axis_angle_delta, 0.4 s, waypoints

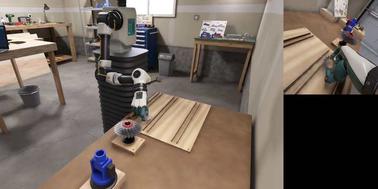R 445 -423 813, 24 0 -97, 32 -94 8, 33, tips 15 14 111, 15 79 111, 6 44 65, -10 42 57, -22 41 52. Base. Camera 801 -1041 1300, -47 76 -44, 85 52 0

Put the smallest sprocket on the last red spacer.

position: 0.8 -9.6 10.3; rotation: 0.00 0.92 -0.38 11.6; gripper: 1.8; thumb: 0.0 0.3 -0.1; index: 0.1 -0.3 0.0; middle: 0.0 0.0 0.0; ring: 0.0 -0.1 0.1; little: 0.0 0.0 0.0
base: 0.0 0.0 0.0
